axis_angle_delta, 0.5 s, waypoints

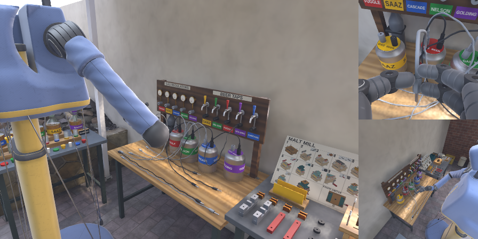R 651 -28 320, 78 24 -58, 28 -96 -2, 5, tips 0 -16 159, 15 8 161, -15 14 160. Base. Camera -210 -1355 845, 61 73 -31, 77 -63 2

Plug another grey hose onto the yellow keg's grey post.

position: 8.2 18.2 -0.6; rotation: 0.06 -0.66 -0.74 28.9; gripper: 0.0; thumb: 0.0 2.3 -1.7; index: 0.0 -2.0 -1.3; middle: 0.0 -2.0 -1.2
base: 0.0 0.0 0.0
